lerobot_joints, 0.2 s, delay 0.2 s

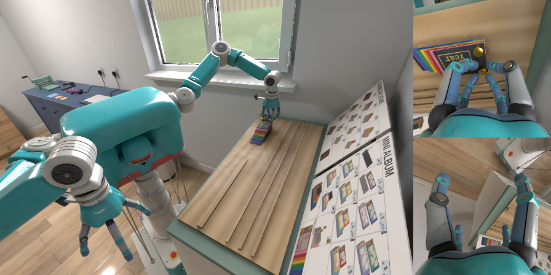R joints 88 46 -47 98 -84 115 162, 456 -163 208, -1 -1 -100, 0 100 -1, 126, tips 0 -73 123, 72 0 123, 0 72 123, -72 0 123. L joints 57 127 -84 100 117 -64 -53, 244 664 72, -1 0 -100, -83 56 0, 23, tips 0 18 123, 18 0 123, 0 -18 123, -18 0 123. Torso joints 324. Base. Camera 814 -109 611, -70 44 -56, 60 79 -13
{"right_j1.pos": 87.8, "right_j2.pos": 45.8, "right_j3.pos": -46.6, "right_j4.pos": 97.7, "right_j5.pos": -84.0, "right_j6.pos": 115.0, "right_j7.pos": 161.6, "right_grip.pos": 100, "right_thumb_x.pos": 0.0, "right_thumb_y.pos": -72.6, "right_thumb_z.pos": 123.2, "right_index_x.pos": 72.4, "right_index_y.pos": 0.0, "right_index_z.pos": 123.3, "right_middle_x.pos": 0.0, "right_middle_y.pos": 72.4, "right_middle_z.pos": 123.3, "right_ring_x.pos": -72.4, "right_ring_y.pos": 0.0, "right_ring_z.pos": 123.3, "left_j1.pos": 56.9, "left_j2.pos": 126.6, "left_j3.pos": -83.6, "left_j4.pos": 100.4, "left_j5.pos": 116.6, "left_j6.pos": -63.6, "left_j7.pos": -52.6, "left_grip.pos": 18, "left_thumb_x.pos": 0.0, "left_thumb_y.pos": 18.4, "left_thumb_z.pos": 122.8, "left_index_x.pos": 17.8, "left_index_y.pos": 0.0, "left_index_z.pos": 123.1, "left_middle_x.pos": 0.0, "left_middle_y.pos": -18.0, "left_middle_z.pos": 123.0, "left_ring_x.pos": -18.1, "left_ring_y.pos": 0.0, "left_ring_z.pos": 123.0, "t1.pos": 323.6, "forward.pos": 0.0, "left.pos": 0.0, "turn_left.pos": 0.0}

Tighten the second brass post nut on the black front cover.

{"right_j1.pos": 87.8, "right_j2.pos": 45.8, "right_j3.pos": -46.6, "right_j4.pos": 97.7, "right_j5.pos": -84.0, "right_j6.pos": 115.0, "right_j7.pos": 161.7, "right_grip.pos": 100, "right_thumb_x.pos": 0.0, "right_thumb_y.pos": -72.5, "right_thumb_z.pos": 123.2, "right_index_x.pos": 72.3, "right_index_y.pos": 0.0, "right_index_z.pos": 123.3, "right_middle_x.pos": 0.0, "right_middle_y.pos": 72.3, "right_middle_z.pos": 123.3, "right_ring_x.pos": -72.3, "right_ring_y.pos": 0.0, "right_ring_z.pos": 123.3, "left_j1.pos": 53.8, "left_j2.pos": 126.9, "left_j3.pos": -81.4, "left_j4.pos": 100.6, "left_j5.pos": 117.5, "left_j6.pos": -62.6, "left_j7.pos": 1.0, "left_grip.pos": 18, "left_thumb_x.pos": 0.0, "left_thumb_y.pos": 18.4, "left_thumb_z.pos": 122.8, "left_index_x.pos": 17.7, "left_index_y.pos": 0.0, "left_index_z.pos": 123.0, "left_middle_x.pos": 0.0, "left_middle_y.pos": -18.1, "left_middle_z.pos": 122.9, "left_ring_x.pos": -18.2, "left_ring_y.pos": 0.0, "left_ring_z.pos": 123.0, "t1.pos": 323.5, "forward.pos": -0.1, "left.pos": 0.2, "turn_left.pos": 0.0}
